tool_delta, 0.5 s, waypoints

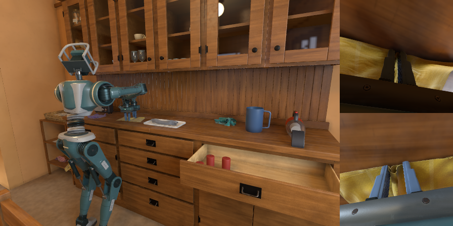R -417 399 1728, 0 100 0, -95 0 33, 25. L -370 401 1842, 0 100 0, 94 0 -33, 7. Base. Camera 599, -1 20 98, 100 3 0

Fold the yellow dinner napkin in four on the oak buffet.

R499499505500500500493 L500500503500500500497
